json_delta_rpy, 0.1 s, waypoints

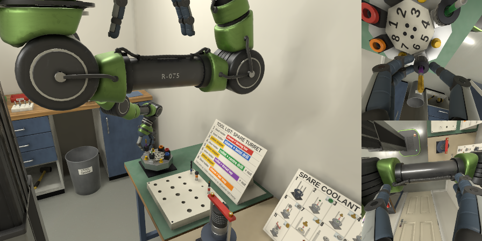R 258 -221 1616, 0 0 -100, 100 0 0, 126, tips 0 -75 146, 12 74 147, -12 74 147. L 468 550 919, 0 1 -100, -95 -31 0, 29, tips 0 24 145, 12 -24 147, -12 -20 146. Base. Camera 85 -691 1639, 41 82 -39, 90 -44 0

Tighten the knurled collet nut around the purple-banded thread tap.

{"right": {"position": {"x": -0.2, "y": 0.1, "z": 0.1}}, "left": {"position": {"x": 0.0, "y": -0.4, "z": 1.3}, "rotation": {"roll": -0.3, "pitch": 0.3, "yaw": 47.8}, "grip": 0.22, "thumb": {"thumb_x": 0.0, "thumb_y": -0.3, "thumb_z": -0.6}, "index": {"index_x": 0.0, "index_y": -0.5, "index_z": -0.1}, "middle": {"middle_x": 0.0, "middle_y": 3.1, "middle_z": -0.9}}}
